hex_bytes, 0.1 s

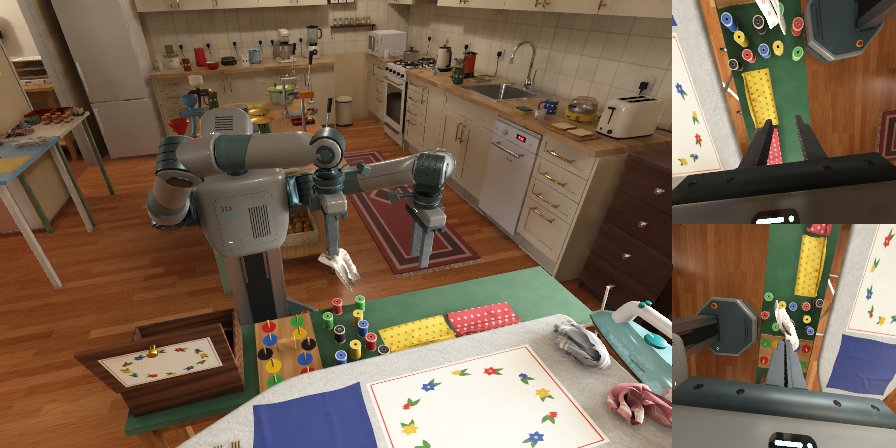R -24 533 722, 1 100 0, 24 0 -97, 2. L 209 617 790, -1 100 0, -25 0 97, 41. Base. Camera 1633, -2 54 84, 100 3 0

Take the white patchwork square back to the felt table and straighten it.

800800800800800800FF2800800800800800800ADF7FF9017FC
